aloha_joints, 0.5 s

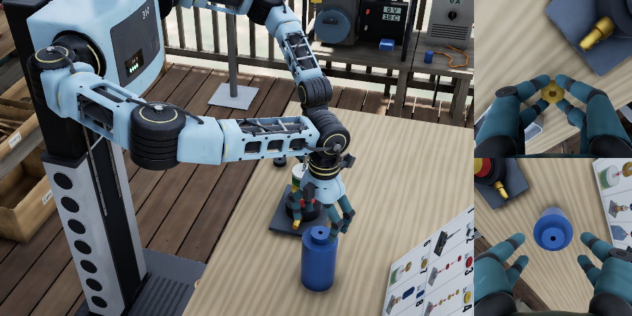R joints 87 26 -99 64 92 -80 63, 584 -173 182, 0 0 -100, 90 -44 0, 73, tips 18 -45 131, 19 45 131, -19 45 131, -19 -45 131. L joints 71 36 -100 85 76 -67 98, 487 171 48, 0 0 -100, -70 -71 0, 5, tips 19 10 130, 19 -12 130, -19 -13 130, -19 12 130. Torso joints 765. Base. Camera 739 -1009 1017, -29 73 -62, 94 34 -4
[1.242, 0.630, -1.753, 1.476, 1.318, -1.175, 1.713, 0.05, 0.019, 0.010, 0.130, 0.019, -0.012, 0.130, -0.019, -0.013, 0.130, -0.019, 0.012, 0.130, 1.521, 0.459, -1.726, 1.111, 1.611, -1.391, 1.108, 0.66, 0.018, -0.045, 0.131, 0.019, 0.045, 0.131, -0.019, 0.045, 0.131, -0.019, -0.045, 0.131, 0.765, 0.000, 0.000, 0.000]

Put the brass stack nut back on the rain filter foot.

[1.442, 0.665, -1.632, 1.658, 1.454, -1.439, 2.178, 0.00, 0.018, 0.003, 0.127, 0.019, 0.002, 0.124, -0.019, 0.000, 0.125, -0.019, -0.003, 0.124, 1.522, 0.459, -1.726, 1.112, 1.611, -1.392, 1.109, 0.66, 0.018, -0.045, 0.131, 0.019, 0.045, 0.131, -0.019, 0.045, 0.131, -0.019, -0.046, 0.131, 0.764, 0.000, 0.000, 0.000]
